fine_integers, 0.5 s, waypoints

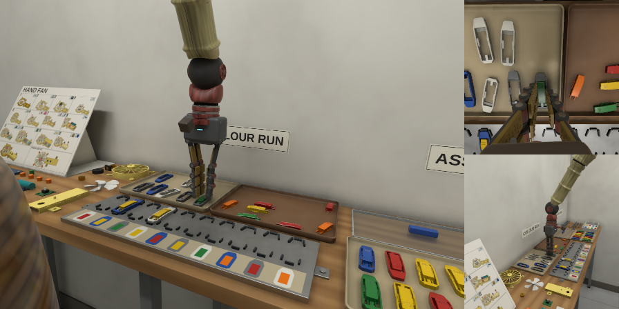R 621 42 37, 0 0 -100, 4 -100 0, 15. Base. Camera 85 -257 267, 90 38 -22, 40 -92 4
62132,4198,3710,-31369,-554,64,1507,0,0,0

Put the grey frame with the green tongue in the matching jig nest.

62164,4172,2878,-31419,-549,94,3400,-2,6,3
